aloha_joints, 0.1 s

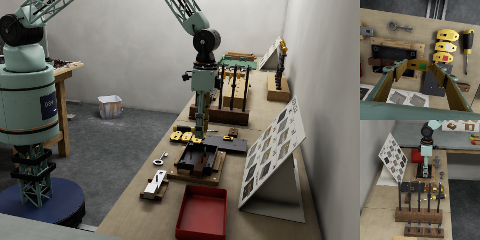R joints 9 53 87 -1 40 -8, 906 -143 869, 1 -2 -100, 0 100 -2, 90. Torso joints 150. Base. Camera 1087 -1349 1362, -20 91 -35, 97 23 4
[0.157, 0.920, 1.517, -0.022, 0.690, -0.140, 0.51, 0.150, 0.000, 0.000, 0.000]

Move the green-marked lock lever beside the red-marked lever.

[0.104, 0.904, 1.567, -0.004, 0.669, -0.102, 0.44, 0.150, 0.000, 0.000, 0.000]
